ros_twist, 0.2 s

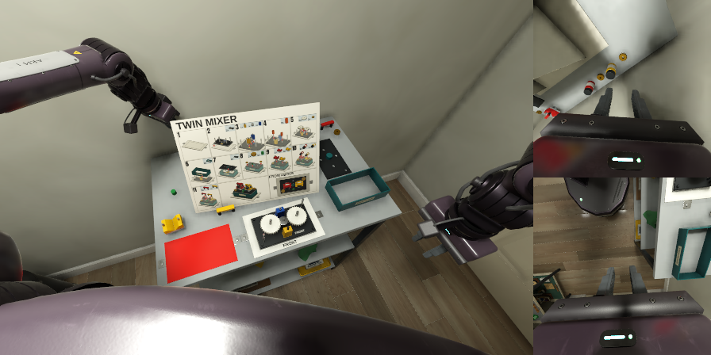R 339 -303 192, 0 0 -100, 89 46 0, 26. L 626 394 168, 32 -10 -94, 31 95 0, 35. Base. Head 9 56. Camera 126 12 689, 56 9 -83, 16 -99 0

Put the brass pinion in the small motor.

right_twist: {linear: {x: 0.000, y: 0.000, z: 0.000}, angular: {x: 0.00, y: 0.00, z: 0.00}}
right_gripper: {position: 0.026}
left_twist: {linear: {x: 0.001, y: -0.001, z: -0.224}, angular: {x: 0.00, y: 0.00, z: 0.00}}
left_gripper: {position: 0.035}
cmd_vel: {linear: {x: 0.000, y: 0.000}, angular: {z: 0.00}}
head: {pan: 0.00, tilt: 0.00}
